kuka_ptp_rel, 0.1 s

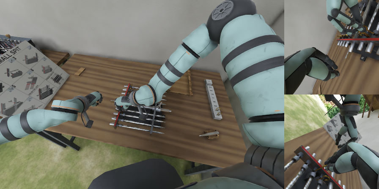R joints 111 38 -131 117 -15 -31 137, 419 -4 128, 16 16 -97, 41 88 22, 0, tips 10 35 104, 18 41 105, 4 43 105. L joints 56 55 -67 122 38 -66 64, 476 99 141, 35 5 -93, -70 67 -23, 3, tips 13 -32 105, 18 -47 105, 3 -47 105. Torso joints 289. Base. Camera 111 -20 611, 60 -17 -78, -25 -97 2

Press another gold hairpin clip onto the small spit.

R: PTP_REL {A1 0.52, A2 -0.79, A3 -0.41, A4 0.11, A5 1.98, A6 -0.98, A7 0.08}
R: SET_thumb({thumb_x 0.0, thumb_y 0.4, thumb_z -1.1})
R: SET_index({index_x -0.7, index_y -0.6, index_z -1.2})
L: GRIP(3.2)
